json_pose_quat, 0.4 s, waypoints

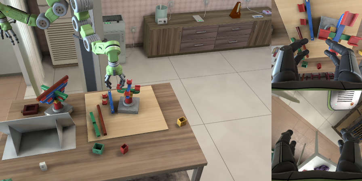R 299 -436 1016, 0 0 -100, 0 100 0, 126, tips 18 -74 147, 18 74 147, -18 74 147, -18 -74 147. L 216 557 999, -1 0 -100, -67 74 1, 46, tips 19 31 147, 18 -31 147, -18 -31 146, -18 31 147. Base. Camera 1084 1368 1937, -61 -46 -64, -60 80 0
{"right": {"position": [0.299, -0.436, 1.016], "rotation": [0.001, 0.000, -1.000, 0.000], "gripper": 0.126, "thumb": [0.018, -0.074, 0.147], "index": [0.018, 0.074, 0.147], "middle": [-0.018, 0.074, 0.147], "ring": [-0.018, -0.074, 0.147]}, "left": {"position": [0.216, 0.557, 0.999], "rotation": [0.005, 0.358, -0.934, -0.002], "gripper": 0.046, "thumb": [0.019, 0.031, 0.147], "index": [0.018, -0.031, 0.147], "middle": [-0.018, -0.031, 0.146], "ring": [-0.018, 0.031, 0.147]}, "base": [0.000, 0.000, 0.000]}

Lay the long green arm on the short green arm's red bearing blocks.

{"right": {"position": [0.300, -0.436, 1.016]}, "left": {"position": [0.351, 0.548, 0.903], "rotation": [0.001, 0.444, -0.896, 0.001], "gripper": 0.047, "ring": [-0.018, 0.031, 0.146]}}
